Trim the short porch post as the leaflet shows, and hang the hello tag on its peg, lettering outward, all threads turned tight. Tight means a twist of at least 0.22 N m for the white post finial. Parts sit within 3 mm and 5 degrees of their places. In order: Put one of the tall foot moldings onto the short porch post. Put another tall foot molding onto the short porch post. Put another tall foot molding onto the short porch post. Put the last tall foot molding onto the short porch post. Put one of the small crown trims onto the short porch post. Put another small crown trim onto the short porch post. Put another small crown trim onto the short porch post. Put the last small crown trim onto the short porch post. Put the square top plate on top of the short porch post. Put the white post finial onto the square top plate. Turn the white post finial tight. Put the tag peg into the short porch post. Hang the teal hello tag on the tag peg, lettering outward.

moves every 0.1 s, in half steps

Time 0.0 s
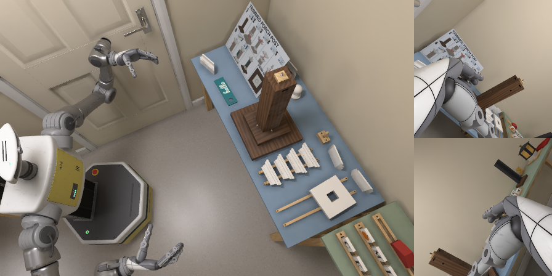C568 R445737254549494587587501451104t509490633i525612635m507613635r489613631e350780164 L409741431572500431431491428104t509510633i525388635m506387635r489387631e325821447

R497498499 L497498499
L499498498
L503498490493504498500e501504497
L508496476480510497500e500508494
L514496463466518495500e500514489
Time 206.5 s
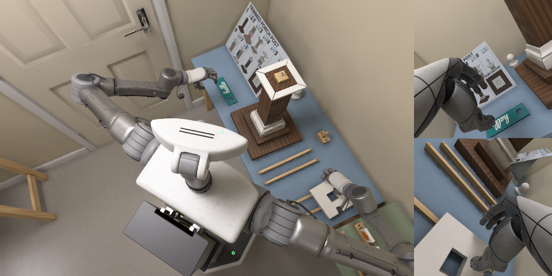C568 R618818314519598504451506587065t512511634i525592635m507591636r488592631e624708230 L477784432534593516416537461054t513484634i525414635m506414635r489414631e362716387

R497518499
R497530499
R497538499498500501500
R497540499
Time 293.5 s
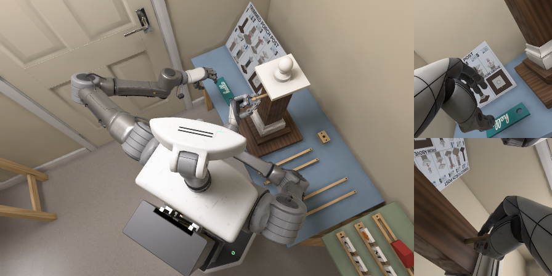C568 R531742388587467537460500592000t517538634i518561635m507549568r489546561e565778304 L477784432534593516416537461054t513484634i525414635m506414635r489414631e362716388

R511498500
R511498500t503513496i501488496r500501499
R511498502
R511498502
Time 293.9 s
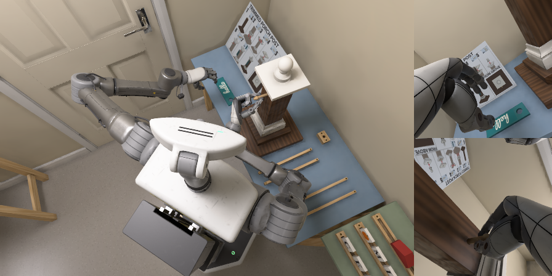C568 R533742389587467537460500592000t517539634i517562635m507549568r489546560e567778304 L477784432534593516416537461054t513484634i525414635m506414635r489414631e362716388

R511498502t503508497i501492497e515492505
R511498500t503505499i501496499r500500501e513494506
R508498499t503505499m500500501
R506498500t503505499r500499502
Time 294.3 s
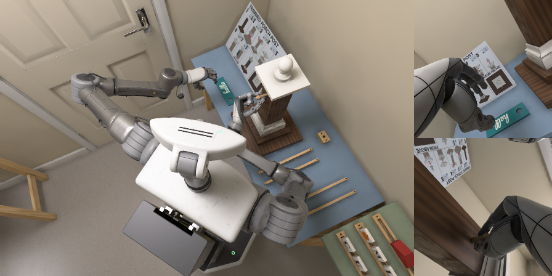C568 R534742389587467537460500592001t517538634i518563636m507549568r489546561e569777305 L477784432534593516416537461054t513484634i525414635m506414635r489414631e362716388

Rt502505499i500494498m500500502
Rt502504499
Rt503506498i501493498
Rt503505498i501495498
Rt501503499i500497499
Rt500500501i499500500
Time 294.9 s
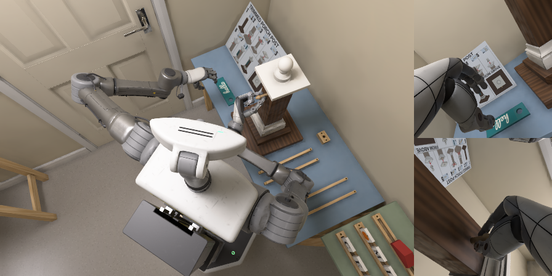C568 R535742390587467537460500592001t517538634i517562635m507549570r489546562e569777305 L477784432534593516416537461054t513484634i525414635m506414635r489414631e362716388

Rt500499500i500501500
hold
Rt500499500i500501500
Rt500499500i500502500
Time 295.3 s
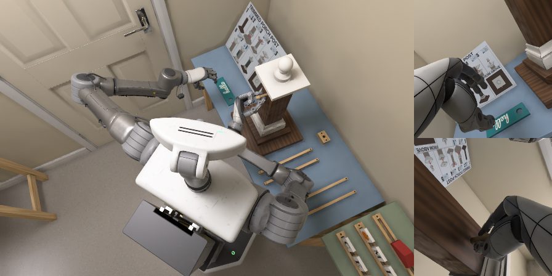C568 R535742390587467537460500592003t516536634i517563635m507549570r489546562e569777305 L477784432534593516416537461054t513484634i525414635m506414635r489414631e362716388

Rt499495500i499505500
Rt499492500i499509500m500498504r500499504
Rt499492500i499509500m500499504r500499506
Rr500499506
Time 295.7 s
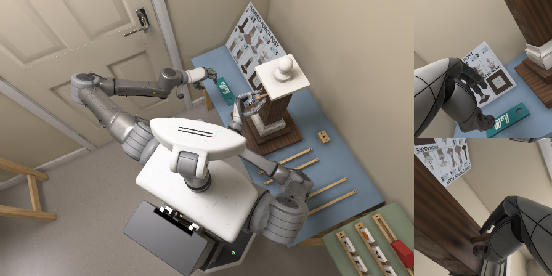C568 R535742390587467537460500592014t515529634i516572635m507547573r489545565e569777305 L477784432534593516416537461054t513484634i525414635m506414635r489414631e362716388

Rm500498504r500499505
Rt500499500i500501500m500498504
R498498494m500499504r500499502
R491498493r500500501
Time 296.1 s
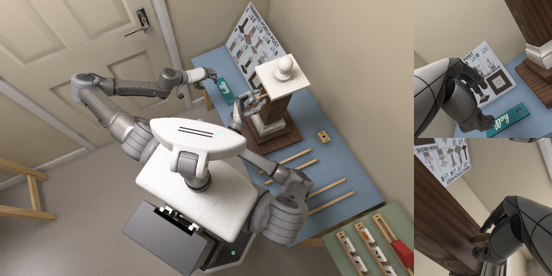C568 R535742389587467537460500592017t515527634i516575635m507545578r489543570e569777305 L477784432534593516416537461054t513484634i525414635m506414635r489414631e362716388

R481498490m500501502
R471498485
R461498480m500501501
R453498477
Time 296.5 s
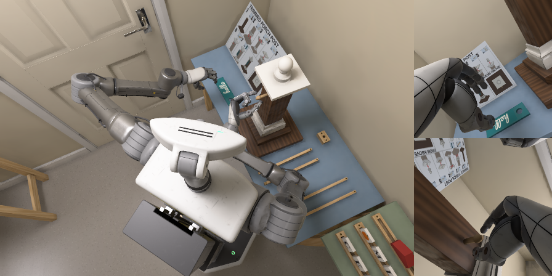C568 R529742387587467538460500592017t515527634i516575635m507546579r489543571e564779305 L477784432534593516416537461054t513484634i525414635m506414635r489414631e362716388

R456500480
R467498485
R481498488
R493498492
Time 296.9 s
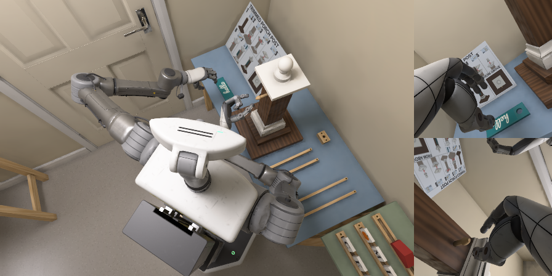C568 R521742384587467538460500592017t515527634i516575635m507547580r489543571e558781305 L477784432534593516416537461054t513484634i525414635m506414635r489414631e362716388

hold
hold
Lt500501501i500499501
Lt499506502i500492502m500496501r499506498
Lt497515501i500483501m500487501r499525487
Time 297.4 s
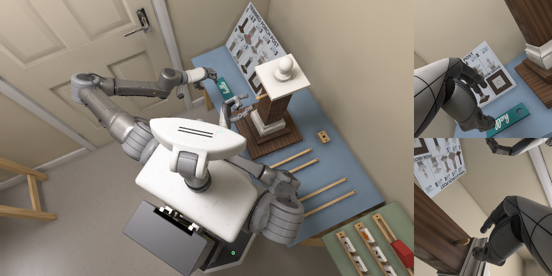C568 R521742384587467537460500592017t515527634i516575635m507547580r489543571e558781305 L477784432534593516416537461062t512488635i525408637m506411636r488419630e362716388

Lt497521499i500482500m501479500r499538466
Lt497519498i500483498m501479499r501534452
Lr501515457
Lm500494499
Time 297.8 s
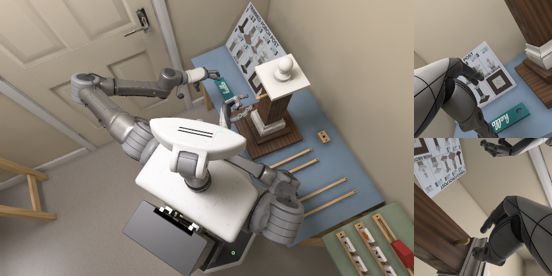C568 R521742384587467537460500592017t515527634i516575635m507547580r489543571e558781305 L477784432534593516416537461104t509509633i526388635m507388635r489457576e362716388

Lr501500491
Lr500500497
R500510494500500504500 L505506502499500503500t501494500i500504500m500504500r500500499
R501530485497502514500e488508485 L514520510498500505500t501491500i500507500m500507500
